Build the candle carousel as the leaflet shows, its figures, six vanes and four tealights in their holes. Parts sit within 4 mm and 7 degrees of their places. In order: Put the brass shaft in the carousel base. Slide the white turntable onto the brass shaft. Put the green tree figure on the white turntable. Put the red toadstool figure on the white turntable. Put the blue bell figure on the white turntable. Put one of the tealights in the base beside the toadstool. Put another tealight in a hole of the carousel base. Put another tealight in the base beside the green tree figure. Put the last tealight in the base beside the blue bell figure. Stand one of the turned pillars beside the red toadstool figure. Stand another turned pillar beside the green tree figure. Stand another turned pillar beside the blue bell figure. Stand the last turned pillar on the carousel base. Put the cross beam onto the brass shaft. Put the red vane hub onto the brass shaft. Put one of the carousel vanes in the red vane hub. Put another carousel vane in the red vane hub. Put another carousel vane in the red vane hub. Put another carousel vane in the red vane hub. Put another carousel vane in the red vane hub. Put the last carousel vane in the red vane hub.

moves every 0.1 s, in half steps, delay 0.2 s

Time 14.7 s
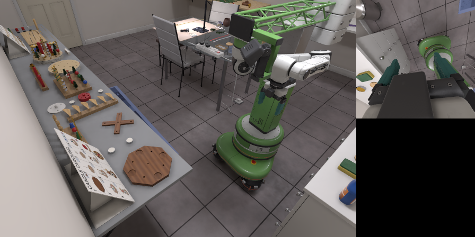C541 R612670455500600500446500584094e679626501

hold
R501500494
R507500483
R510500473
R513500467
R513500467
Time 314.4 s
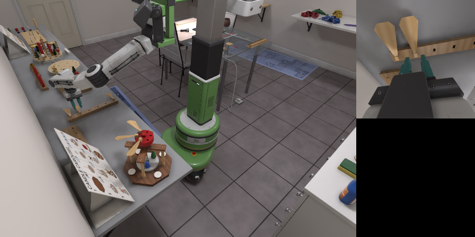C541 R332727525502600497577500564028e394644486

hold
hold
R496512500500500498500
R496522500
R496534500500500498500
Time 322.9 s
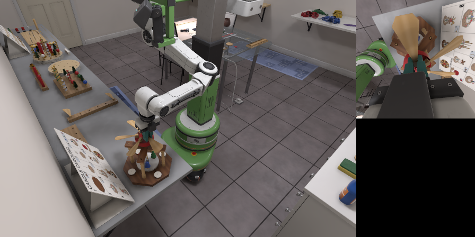C541 R465685415492600503422496437012e528629469

R496510500
hold
hold
hold
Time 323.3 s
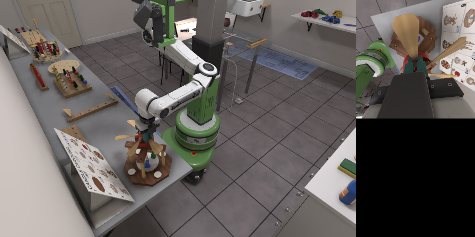C541 R465687415492600503422496437012e528631470

R498502500500500500510
R498502500500500500504
hold
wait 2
R496504502
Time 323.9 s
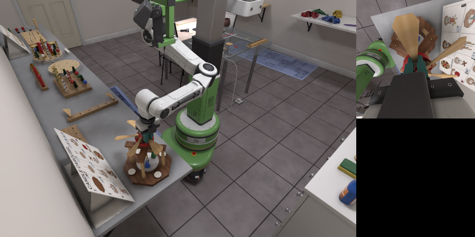C541 R465687415492600503422496437016e528631470

R496500502
R496492500
R498480500e508484503
R496470502e510476503
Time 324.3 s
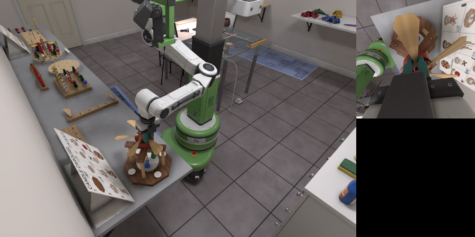C541 R465687416492600503422496437016e528631470

R489464509
R478462520
R461466538502506500511
R443476557502514500500
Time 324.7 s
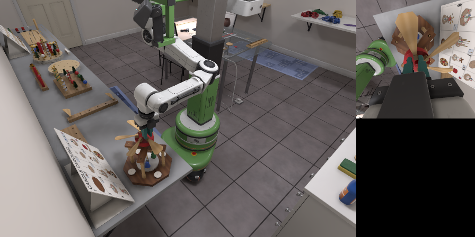C541 R464680417492600503422496437016e528627469

R426486573500526498500e493494491
R417492584500538498500e484494483
R412498592502550498500e476498478
R412506596502558500500e466504475
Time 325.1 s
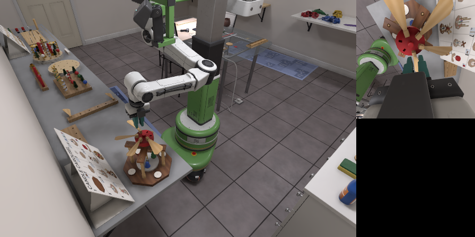C541 R452674430493600504414496448021e526625466

R412512596500564500500e463508473
R415516598500566500500e453510470
R417518600500566500500e445512469
R421524600500568500500e437514470
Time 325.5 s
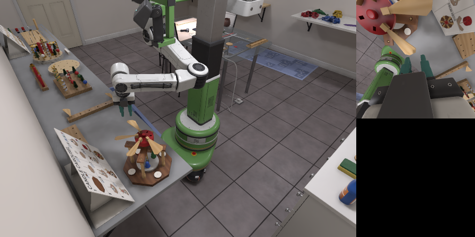C541 R434675450496600506401497489027e516625459

R423528599500570500500e429510468
R425532601500570500500
R429536603500570500500
R431538603498572500500
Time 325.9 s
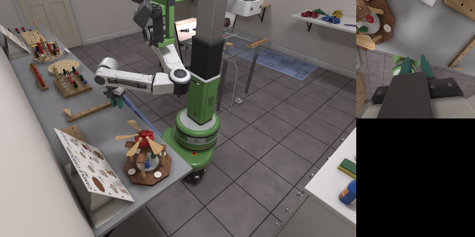C541 R418680471500600507408497539027e497628449

R435540602498572500500
R439544604500572500500e399516495
R441546606500570502500e396516505
R444548608500570502500e393518514
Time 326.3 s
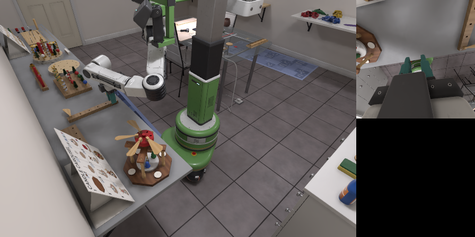C541 R405688493503600504440498580027e470633445

R448550607500570502500
R452552607500570502500
R454552609500568502500
R456554608500568502500
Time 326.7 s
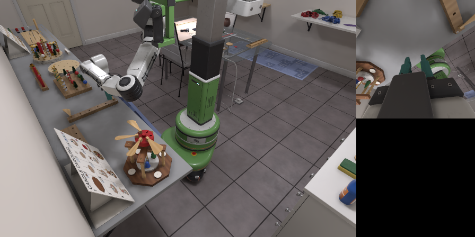C541 R394698516504600502489498599027e442638449

R460556608500568502500e403514561
R464556610500568502500e406510569
R468556607500564502500
R469556603500560502500
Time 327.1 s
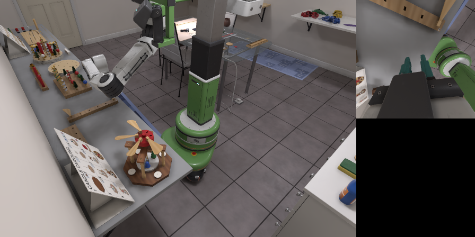C541 R386709539504600500538499592027e416643463

R474554591500550502500
R481550574500536502500
R486542549500522502500
R491534529500510500500
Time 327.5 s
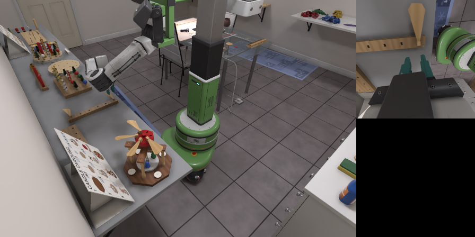C541 R381720560503600498572499569027e399647482

R493524513500504500500
R494516505
R496510500
hold
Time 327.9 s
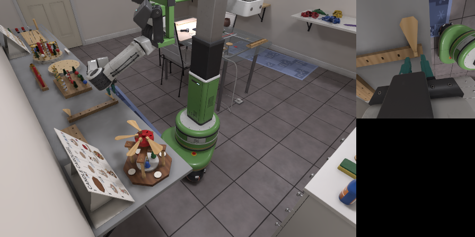C541 R379725565502600497577500564027e395651489

hold
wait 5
R496510500e505492488
R498516500
R498526500500500498500
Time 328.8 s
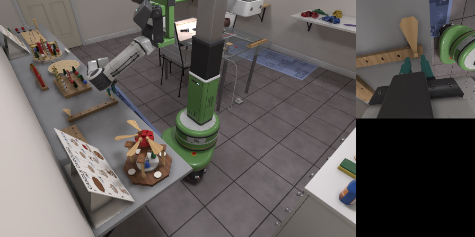C541 R379726565502600498577500564027e396651489

R498536500
R498542498
R498544498
R498538498
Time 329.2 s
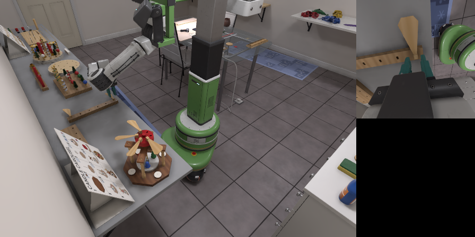C541 R380730565503600498577499564027e396653490

R498530500498500498472
R498520500
R496514500500500500500
hold
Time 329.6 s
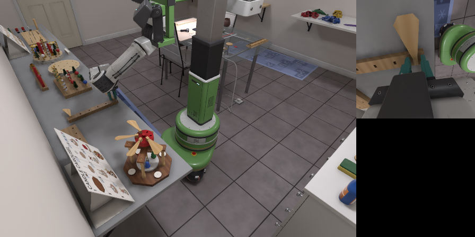C541 R380737565503600497577499564027e398656492

hold
hold
hold
hold
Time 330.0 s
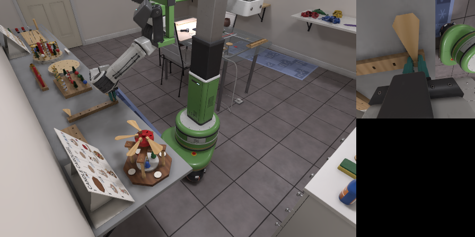C541 R380738565503600497577499564014e398656492

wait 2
R498500500
R498496500
R496490500
R496482500e496482482
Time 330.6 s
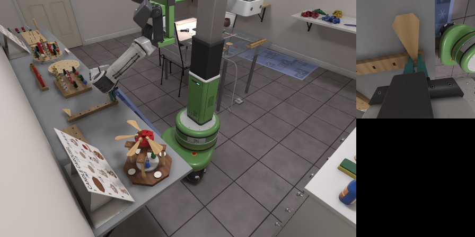C541 R380738565503600497577500564012e398656492

R496472498
R495464494
R497454484500496500500
R497448472500488500500
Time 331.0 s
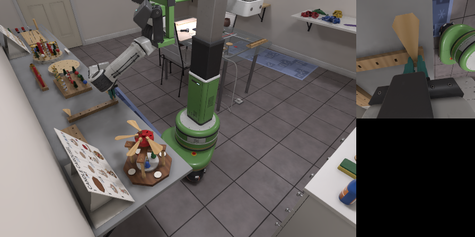C541 R380732564503600497577499564012e397654491

R500446452500474500500
R502448432500458498500e549470417
R508452411500440498500e572474405
R515456398500426500500e595482399
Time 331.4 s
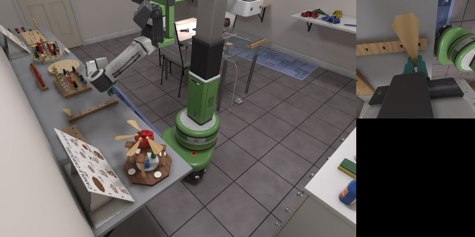C541 R380722558503600498570500571012e399649483

R520460390500418500500e615486399
R526462387500416500500
R532462389500416500500
R536460390500416500500
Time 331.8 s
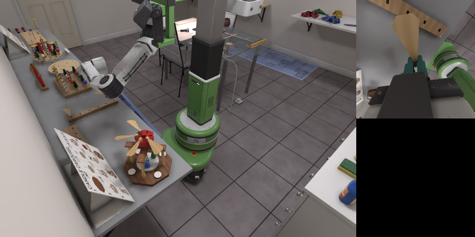C541 R384710534503600500519499598012e415646465

R540458392498416500500e647480442
R545458394498416500500e648476454
R549456397498416500500e652476466
R551454399500418500500e655476480
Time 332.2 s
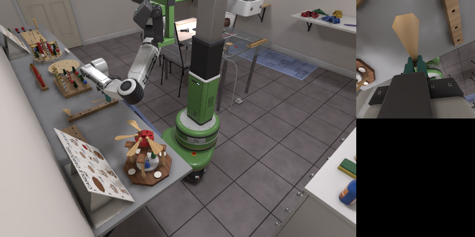C541 R393701511501600502458499591012e442644452

R555454403500420500500e654472492
R560454404498420498500
R562454406498418498500
R566456408498418498500e643470523
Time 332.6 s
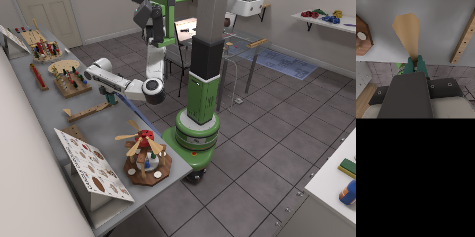C541 R403692492500600502418498557012e469639447

R570458407498418500500e641440525
R572458409498418500500e634440534
R574460411500418498500e625460545
R576464413500418498500e615476554
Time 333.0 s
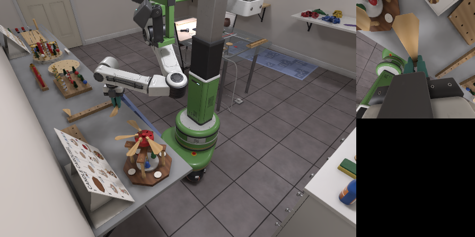C541 R420680469499600500400499492012e494632449

R581470414498416498500e606480559
R583474414498416498500e598476559
R585482416498414498500e590458558
R587490416498412498500e575462555
